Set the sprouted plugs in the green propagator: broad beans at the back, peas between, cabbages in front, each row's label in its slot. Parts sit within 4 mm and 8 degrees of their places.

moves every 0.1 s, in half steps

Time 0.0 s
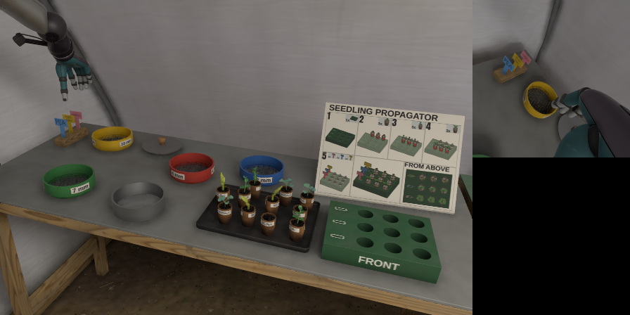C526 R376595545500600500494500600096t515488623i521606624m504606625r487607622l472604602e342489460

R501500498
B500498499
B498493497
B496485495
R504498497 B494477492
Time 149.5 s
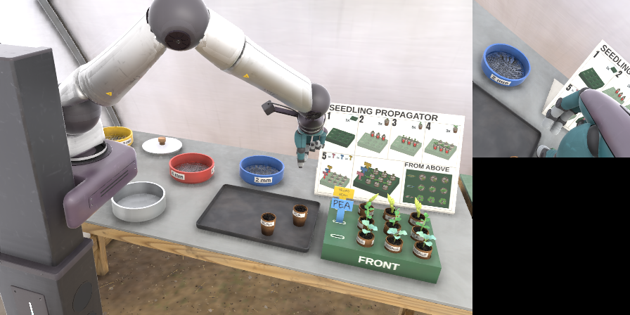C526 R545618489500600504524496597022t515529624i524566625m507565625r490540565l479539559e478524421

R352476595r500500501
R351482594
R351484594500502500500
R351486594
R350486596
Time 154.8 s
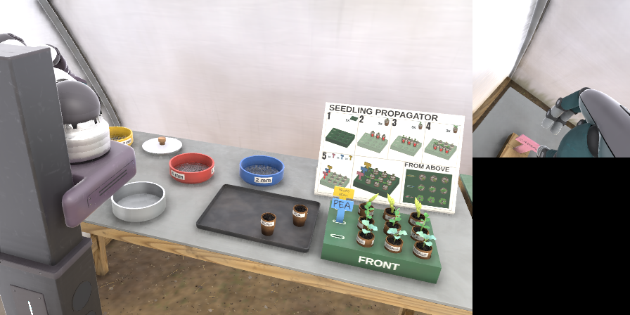C526 R342631626500600500529500596022t515529624i524566625m507565625r490540566l479539559e352560512

R505552496
R502554496
R502550496
R502538496t500504500i500496500m500496500
R502524496
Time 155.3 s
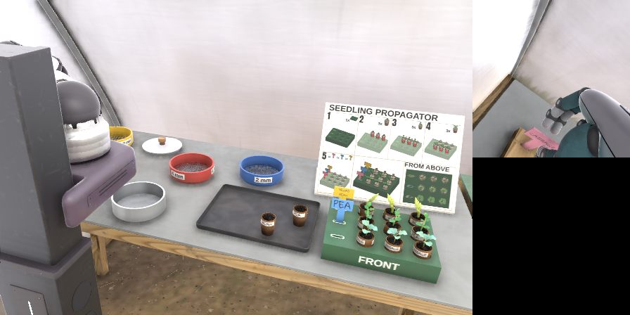C526 R342641625500600500529500596020t515529624i524565625m507564625r490540566l479539559e352565513

R501512498t500504500i500496500m500496500
Rt500504500i500496500m500496500
Ri500496500m500496500
Rt500503500i500496500m500496500
Rt500504500i500495500m500496500
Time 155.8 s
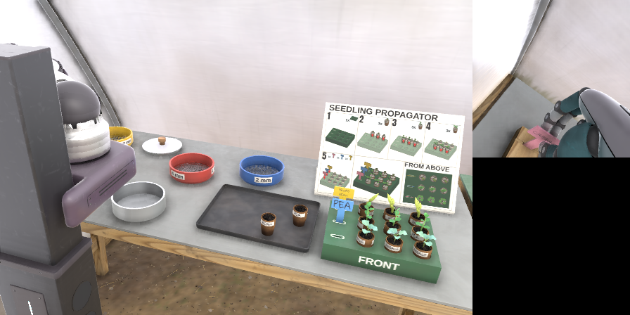C526 R342643625500600500529500596009t515535624i524559625m507558625r490540566l479539559e352566514

R502498496i500495500m500496500
Rt500504500i500495500m500496500
Rt500504500i500495500m500495500
Rt500501500i500499500m499500500
Rt501507497i499498498m499498498r500500499l500500499
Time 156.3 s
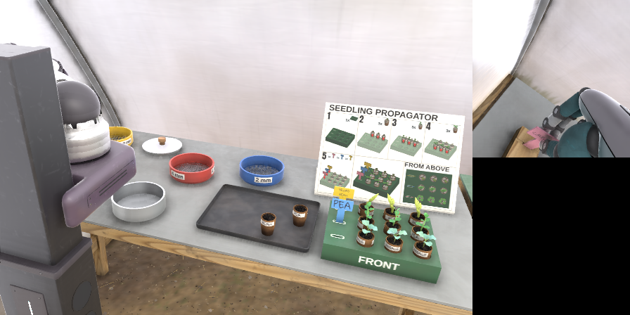C526 R342643625500600500529500596000t515538625i524553626m507553626r490540566l479539559e352566514

Rt501513495i498495497m499496497r500500497l501500497
Rt502515494i498494497m500493497
Ri498493497r500500497
Rr500500497l501500498
Rt501513495l500500498
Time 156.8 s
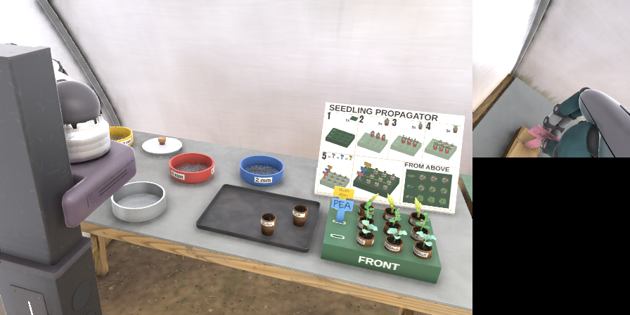C526 R342643625500600500529500596000t515540624i523553625m507553625r490540562l479539556e352566514

R505496496m499494497r500500497l500500498e497504496
Rr500500497l500500498e497504496
hold
Rr500501498l500501498
hold
hold
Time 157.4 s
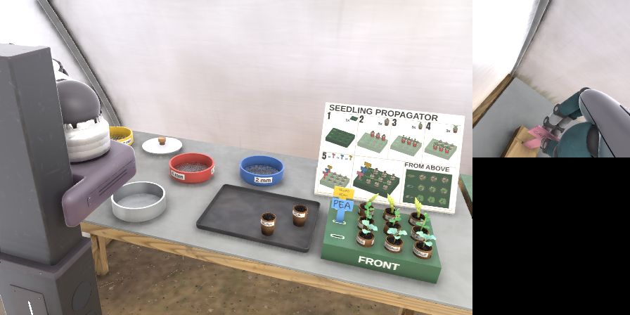C526 R343643625500600500529500596000t515540624i523553625m507553625r490541558l479540552e352566513

R502476496r500501499l500501499
R505452496
R516428488
R533420477i499494498r499501499l500501499
R564418458
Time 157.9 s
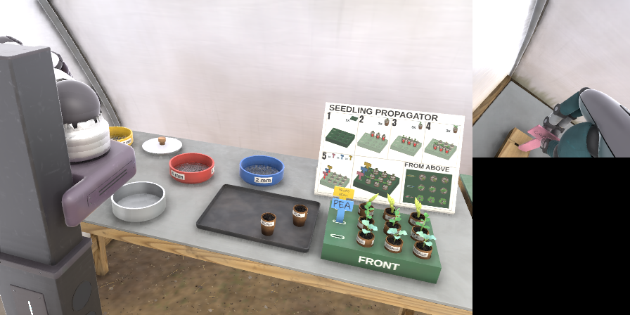C526 R344635624500600500529500596000t515540624i523553625m507553625r490542557l478541551e351560511

R595424438e492394448
R622436419
R637448408500500500500
R642458402
R646464400
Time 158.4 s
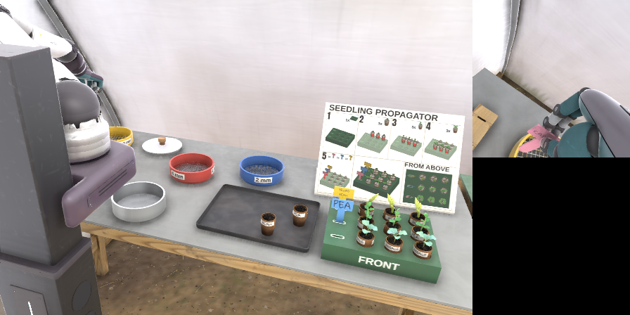C526 R366622611500600501529499596000t515540624i524553625m507553625r490542556l478542551e352537501

R647470398
R648474396501500498500
R648478396
R648482396
R646484395
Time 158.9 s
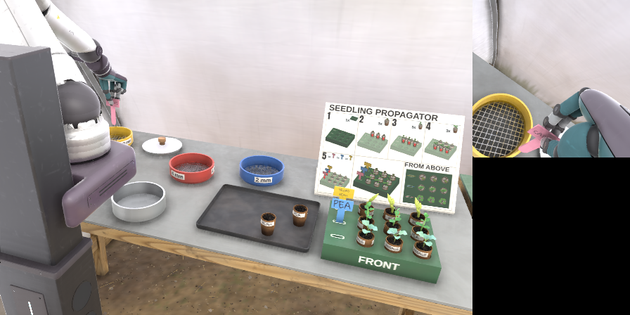C526 R391618594500600502529498596000t515540624i524553625m507553625r490542556l478542551e370513496

R646486395
R641486397
R637486399501500498500
R625488409
R613490418
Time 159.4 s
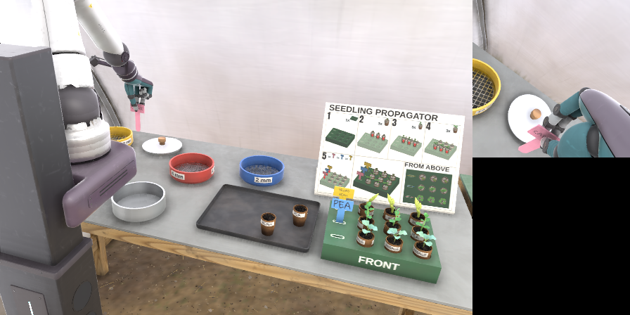C526 R418616575500600502529498596000t515540624i524553625m507553625r490542556l478542551e399497490

R602492426m499493496r500501500
R595492431
R589492433
R586494435502500501500
R585494437
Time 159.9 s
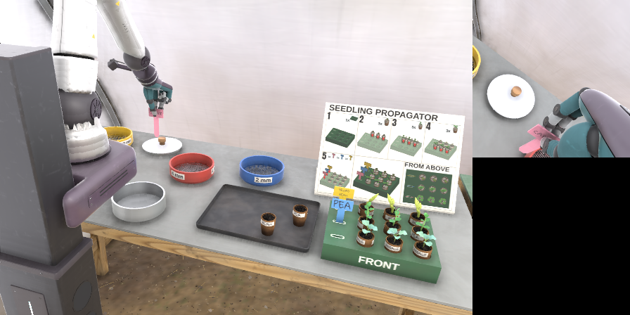C526 R438614560501600502529498596000t515540624i524553625m506553625r490543556l478542551e420492481

R585496437
R585496437503500499500
R585496437
R586496435
R588496434
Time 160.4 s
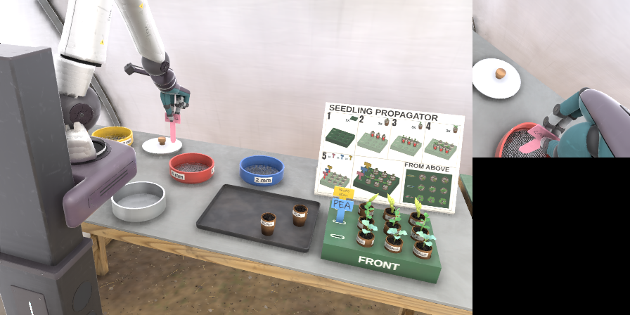C526 R454614548501600503528497596000t515540624i524553625m506553625r490543556l478542551e437492469

R589496433
R595498427
R603498420502500501500
R614500412
R625500404503500499500
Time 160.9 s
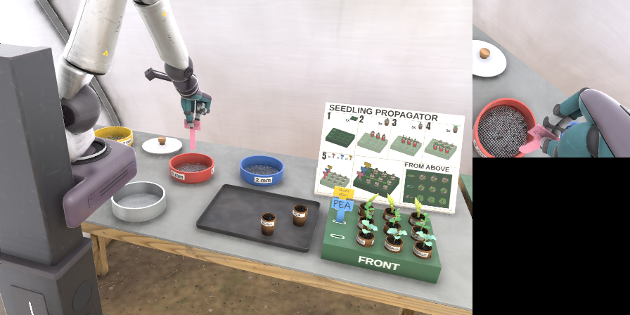C526 R472614534501600503528496596000t515540624i524553625m506553625r490543556l478542551e452496451

R635500396
R639500391503502499500
R639502387503502499500
R639504387
R639506387
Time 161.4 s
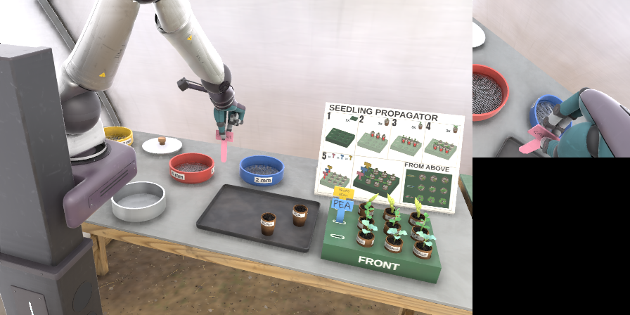C526 R495614517501600505528495596000t515540624i524553625m506553624r490543556l478542551e462508424

R639508387501500498500e521566407
R638510386e516550438
R636512385e516538463
R635512387503500499500e521536475
R635512387e527540483
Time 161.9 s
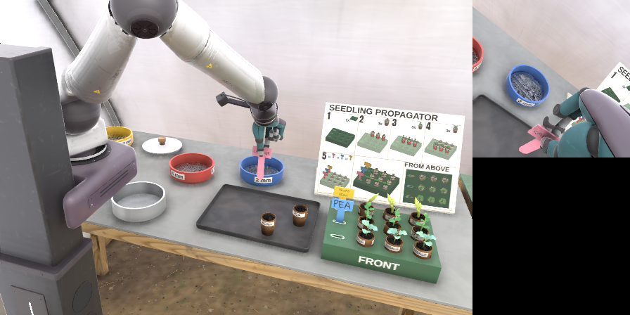C526 R524616493501600506529494596000t515540624i524553625m506553624r490543556l478542551e466518411

R635514387e535536499
R635518387t500512495i498493497e543532517
R633522386e552532533
R632524388e559546530
R628528390e561566517
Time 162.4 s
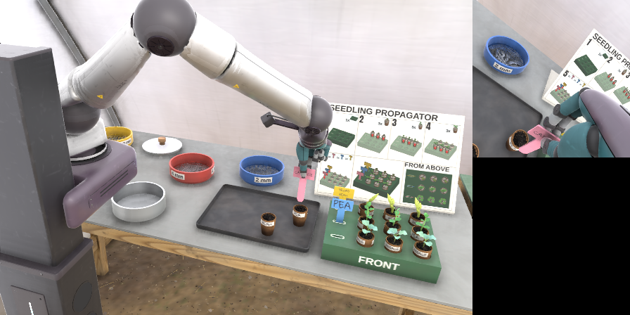C526 R550620471501600507529493596000t515540623i524552625m506552624r490543556l478542551e475525413

R617532398e561582506
R601538412e556588501
R575544434e547582501
R549546456e534566500
R525534475e521542500
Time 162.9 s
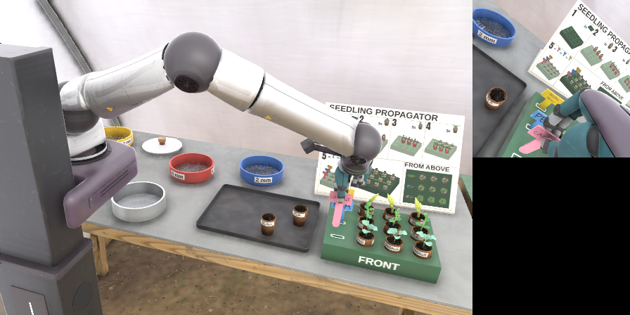C526 R568627455501600507528493596000t515540623i523552625m506552624r490543556l478542551e485540414

Re511522501
hold
R498502499501500498500
hold
hold
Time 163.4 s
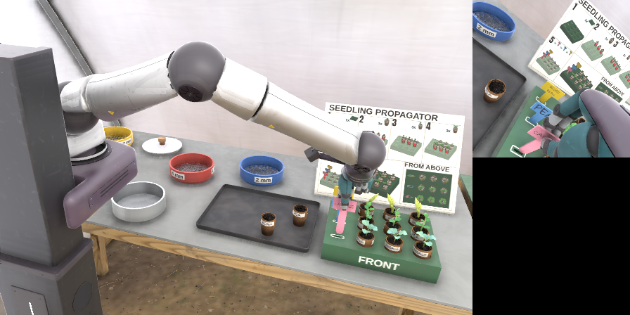C526 R570630453502600507528493596000t515540623i523552625m506552624r490543556l478542551e486543414

hold
R499498502
hold
R497500501500498500500
R495504502500496500500
R495508502500494500500
R496510503
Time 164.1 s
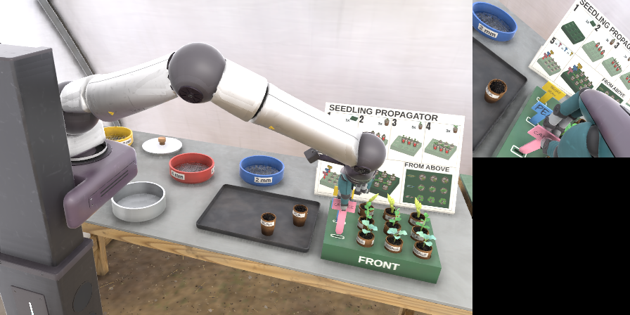C526 R570631453502600507527493596000t515540623i523552625m506552624r490543556l478542551e486544414

R496512503
R497512501
R497512501498500499500
R496512500
R496512500499500497500
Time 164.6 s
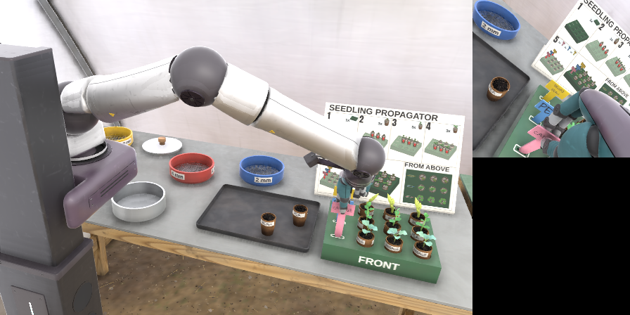C526 R570633453502600507526493596000t515540623i523552625m506552624r490543556l478542551e487545414

R495512502499500497500
R497514501
R499514502
R499514502
R497514501
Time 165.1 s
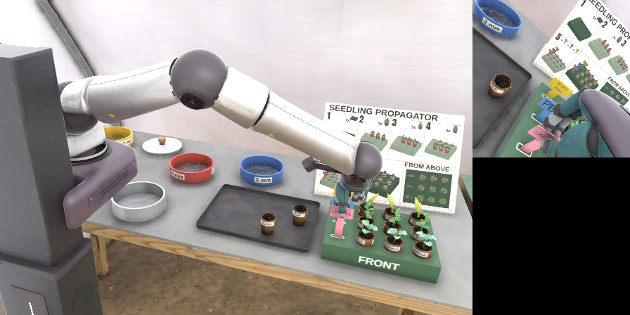C526 R570636453503600507526493596000t515540623i523552625m506552624r490543556l478542551e487546413

R497514501
R497516501
R497514501
R497514501
R497510501
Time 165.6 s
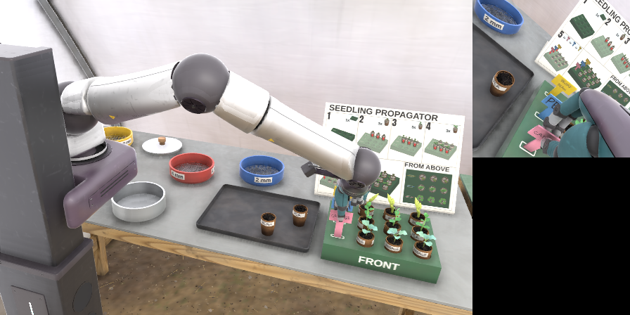C526 R570639453503600507526493596000t515540623i523552625m506552624r490543556l478542551e487548413

hold
hold
hold
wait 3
R496500503
hold
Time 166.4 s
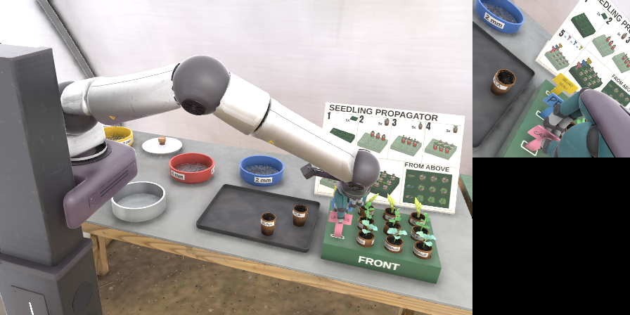C526 R570640453503600507526493596000t515540623i523552625m506552624r490543556l478542551e488548413

hold
hold
R497496501t501510497i499495498m499495497
R497490501t500504499i500498499m500498499
R497474501t500499500i500501500m500501500
R496454503
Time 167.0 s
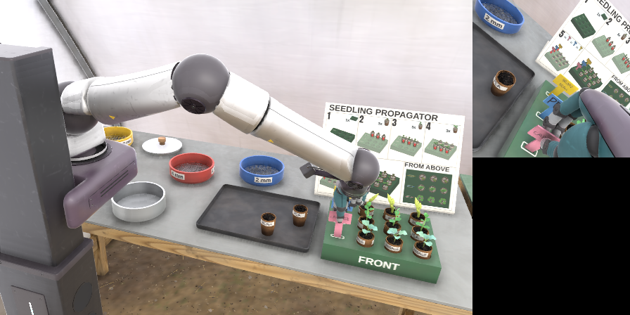C526 R569639454503600507526493596000t515539624i524553625m506553624r490543556l478542551e487548413

R491428504t500497500i500503500m500503500
R480406507t500496500i500505500m500504500
R456394514t500483500i500517500m500517500r500499502l500498503
R427392521t500473501i500526501m500524501r500498506l500499503e439384512
R402402529t500472501i500528501m500529501r500499504l501498506e426368530
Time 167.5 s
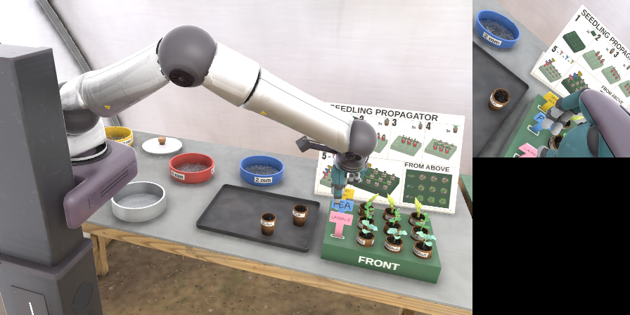C526 R564623455503600506526493596032t514523624i524570625m506569625r490542559l478541553e481534413

R389418533i500519500l501499503e423366549
R389442533r500500502e427382558
R399462531t501497499l500500502e437404557
R419486524r500500502e454434550
R440502517r500500502e473458540
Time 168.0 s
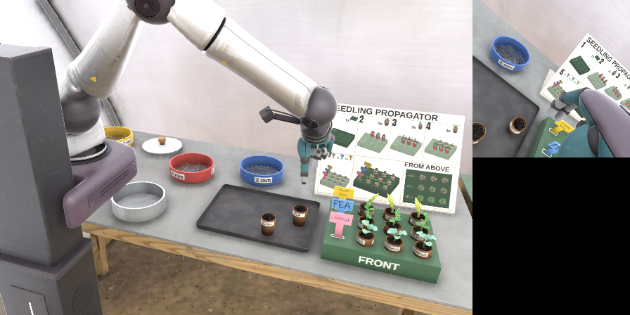C526 R546612461503600506526493596069t515505625i524589625m506589626r490541562l478540557e468512423

R463508509r500500502l500500502
Rr500500502
Rl501500501
Rr500499501
Rr500499501
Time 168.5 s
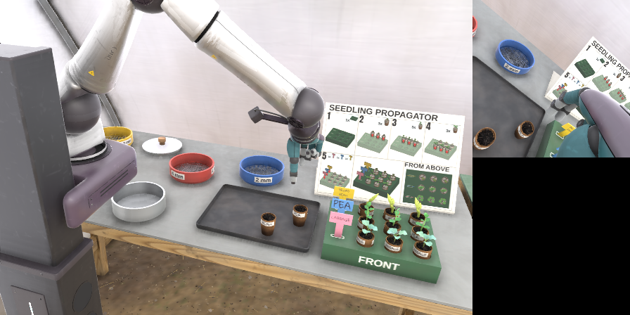C526 R541613463503600507526493596070t515504624i524589625m506589626r490541565l479540559e466510426

hold
Rl500499500
hold
hold
hold
